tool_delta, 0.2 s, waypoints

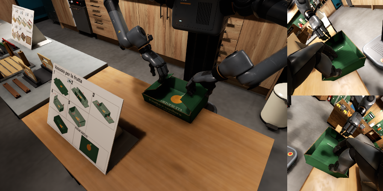R 40 526 749, 2 100 -2, 74 -3 -67, 43, tips 17 18 123, 26 79 125, 6 76 124, -15 76 121. L 216 526 602, -2 100 1, 81 2 -58, 42, tips 17 -17 123, 26 -77 125, 6 -76 125, -15 -76 121. Base. Camera 642, -4 66 75, 100 7 0

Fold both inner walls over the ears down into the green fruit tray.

R498511518507500500501t500500500i500502500m500500500r500501500 L498491518493501500501t500499500i500498500m500500500r500500500 B500500500
